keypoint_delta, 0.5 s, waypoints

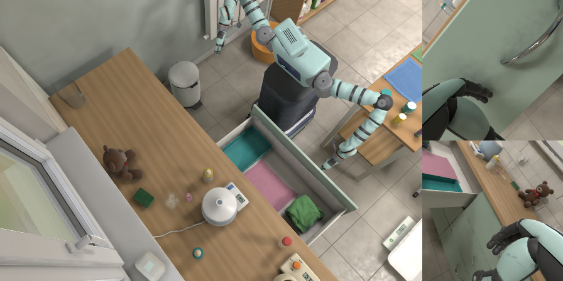R 33 1474 1160, 0 100 0, -44 0 -90, 36, tips 13 15 104, 17 64 105, 3 64 106. L 624 1776 540, -4 100 -3, 76 5 65, 81, tips 13 11 103, 18 -89 104, 3 -90 105. Base. Camera 1883, -1 93 38, 100 1 0

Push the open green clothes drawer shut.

R500500500499499497503500505t500500500i501500500m500500500 L483500487496501495502500501t500500500i500500500m500500499 B500500500
